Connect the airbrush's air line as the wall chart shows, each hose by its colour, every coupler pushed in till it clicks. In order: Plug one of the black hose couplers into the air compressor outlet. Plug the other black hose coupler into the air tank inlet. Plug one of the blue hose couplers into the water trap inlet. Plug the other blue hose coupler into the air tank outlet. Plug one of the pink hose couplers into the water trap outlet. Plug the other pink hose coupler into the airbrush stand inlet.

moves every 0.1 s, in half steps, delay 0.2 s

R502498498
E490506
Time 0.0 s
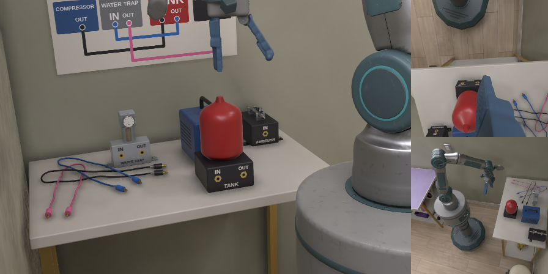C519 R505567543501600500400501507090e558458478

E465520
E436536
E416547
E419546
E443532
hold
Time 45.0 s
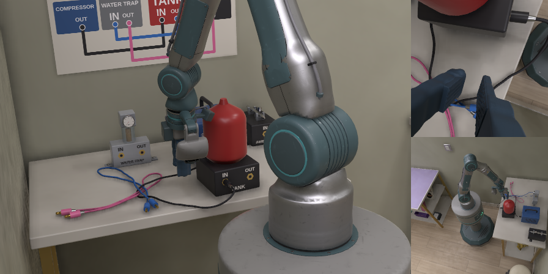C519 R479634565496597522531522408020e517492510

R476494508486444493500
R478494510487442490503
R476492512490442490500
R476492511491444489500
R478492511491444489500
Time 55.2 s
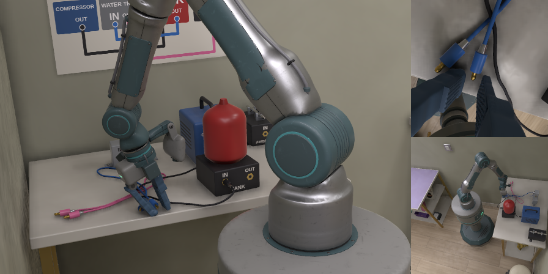C519 R467651555528595516582468548020e488507518

R489498519
R487498518
R489498519
R491500520
R491498516
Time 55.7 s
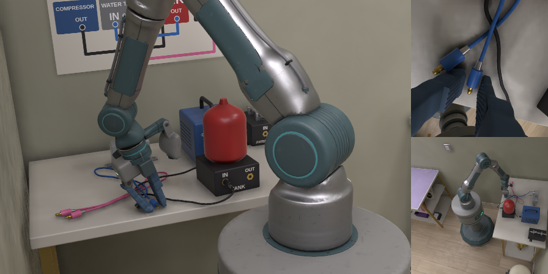C519 R464651560528595517582467547020e487509520

R492498514
R494498510
hold
hold
hold
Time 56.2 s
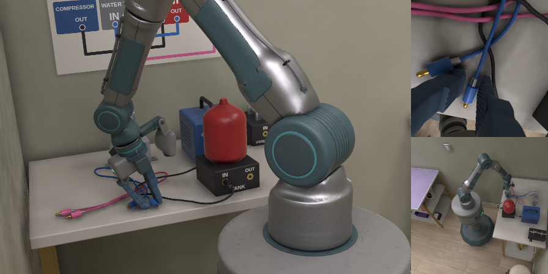C519 R462651564528595516582467547020e486511522

R501500498
R501504498500500500497
R501506498
R503506499
hold
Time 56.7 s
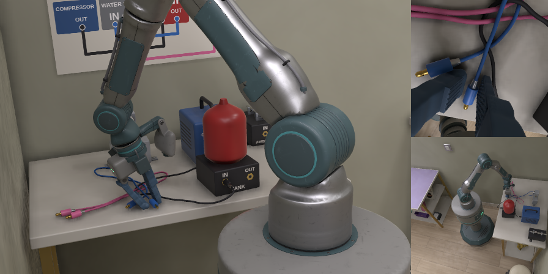C519 R462651564528595516582468547017e486511522

R504504500500500500483
hold
hold
hold
R503498499
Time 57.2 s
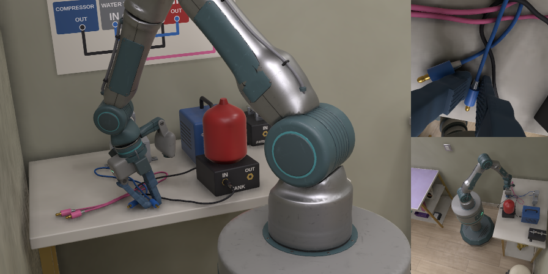C519 R461652564528595516582468547012e486511522

R503490499
R501474498
R499454495
R497448494
R497454494
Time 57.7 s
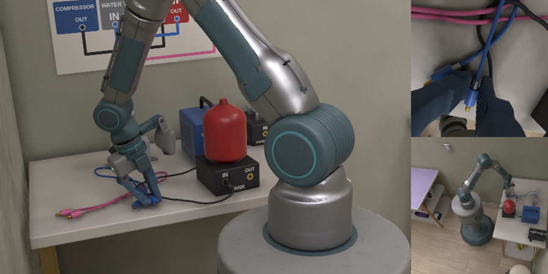C519 R462649564528595516582468547012e487510521

R498470496
hold
hold
R503498499
hold
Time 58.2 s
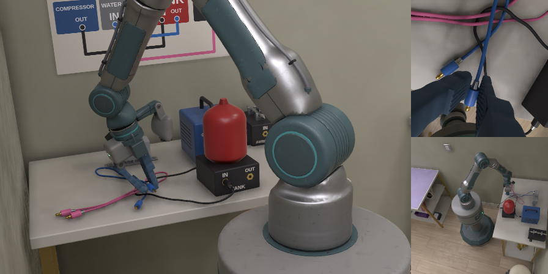C519 R461641563528595516582468547012e491506518

hold
R500494500501508503500
R497488505500518504500
R492484514496532507500
R488482521495546511500
R485484524495554513500
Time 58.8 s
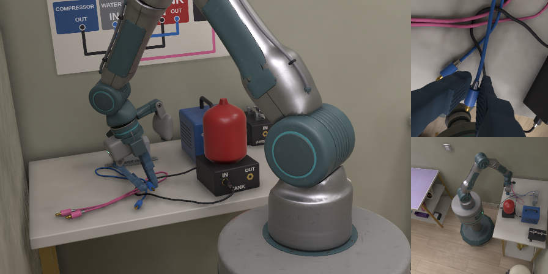C519 R460640565527595512588470537012e492506519

R484488524495556515500
R484492525497558516500
R483494524498558516500
R484494526500558516500
R482496526502556516500
